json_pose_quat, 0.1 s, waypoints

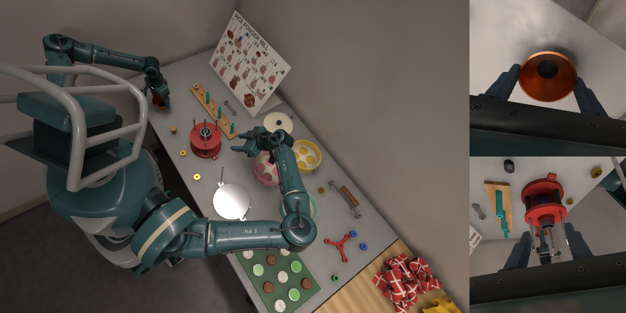R 449 -105 186, -19 68 -71, -96 -27 0, 52. L 418 347 53, 0 0 -100, 0 100 0, 83. Base. Camera 54 -354 1020, 37 23 -90, 68 -73 9
{"right": {"position": [0.449, -0.105, 0.186], "rotation": [0.232, -0.736, 0.560, 0.303], "gripper": 0.052}, "left": {"position": [0.418, 0.347, 0.053], "rotation": [0.001, 0.001, -1.000, 0.001], "gripper": 0.083}, "base": [0.000, 0.000, 0.000]}

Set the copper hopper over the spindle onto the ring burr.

{"right": {"position": [0.448, -0.105, 0.187], "rotation": [0.235, -0.736, 0.558, 0.302]}, "left": {"position": [0.418, 0.342, 0.117], "rotation": [0.006, 0.006, -1.000, 0.000], "gripper": 0.073}, "base": [0.000, 0.000, 0.001]}
